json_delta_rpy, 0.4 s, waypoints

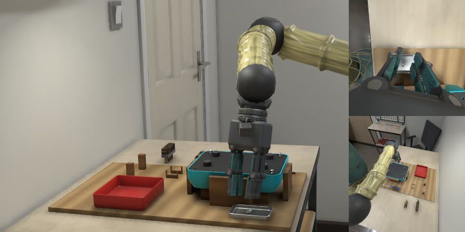R 557 197 928, 9 28 -95, 94 -33 -1, 30. Base. Camera 394 1362 1339, 25 -95 -20, -97 -25 -4

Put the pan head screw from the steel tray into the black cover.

{"arm": {"position": {"x": -0.9, "y": -0.9, "z": -7.7}, "rotation": {"roll": 0.0, "pitch": 0.0, "yaw": -0.1}, "grip": 0.16}, "base": {"forward": 0.6, "left": 0.1, "turn_left": 0.0}}
